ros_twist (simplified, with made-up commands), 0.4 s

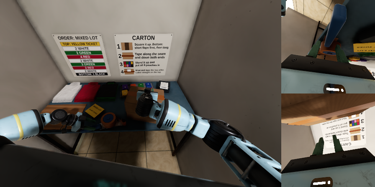R 567 27 266, 95 -5 -31, 5 100 -1, 30. L 384 385 59, 30 -56 -77, 89 47 0, 50. Base. Head 9 41. Camera 94 13 650, 74 11 -66, 15 -99 0

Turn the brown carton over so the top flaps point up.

right_twist: {linear: {x: 0.000, y: 0.000, z: 0.000}, angular: {x: 0.00, y: 0.00, z: 0.00}}
right_gripper: {position: 0.030}
left_twist: {linear: {x: -0.004, y: 0.009, z: 0.068}, angular: {x: 0.00, y: 0.00, z: 0.00}}
left_gripper: {position: 0.050}
cmd_vel: {linear: {x: 0.000, y: 0.000}, angular: {z: 0.000}}
head: {pan: 0.00, tilt: 0.00}
